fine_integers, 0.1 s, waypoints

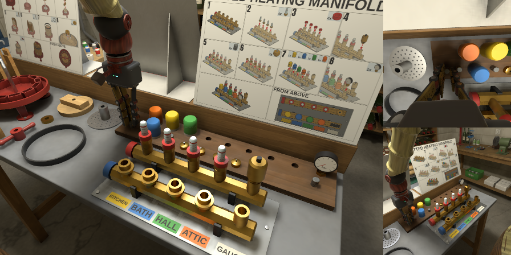R 643 -23 900, 0 0 -100, -26 -96 0, 13. Base. Camera 86 -332 1322, 78 17 -60, 21 -98 -2
64297,-2315,89987,-31100,4180,19,1292,0,0,0

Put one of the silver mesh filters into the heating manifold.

64082,-2424,92288,-31224,4195,2,10,42,-40,0
